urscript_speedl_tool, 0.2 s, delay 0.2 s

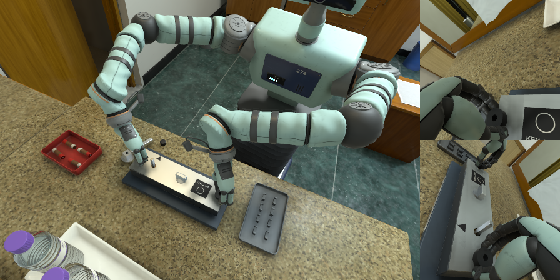R -166 563 367, 0 100 0, 54 0 -84, 24, tips 13 21 104, 20 57 105, 5 57 105. L 72 564 255, -1 100 -1, -37 0 93, 23, tips 13 -21 104, 20 -57 105, 6 -57 104. Base. Camera 646, 6 79 61, 100 -8 0

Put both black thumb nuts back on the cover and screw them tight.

speedl(in_tool([0.001, -0.003, 0.003, 0.03, -0.02, 1.84]), a=5) # right
rq_move(234) # right
set_thumb([0.000, 0.000, 0.000]) # right
set_index([0.000, 0.000, 0.000]) # right
set_middle([0.000, 0.000, 0.000]) # right
speedl(in_tool([0.004, 0.000, 0.002, -0.01, -0.02, 1.84]), a=5) # left
rq_move(232) # left
set_thumb([0.000, 0.000, 0.000]) # left
set_index([0.000, 0.000, 0.000]) # left
set_middle([0.000, 0.008, 0.003]) # left
set_base([0.000, 0.000, 0.00])
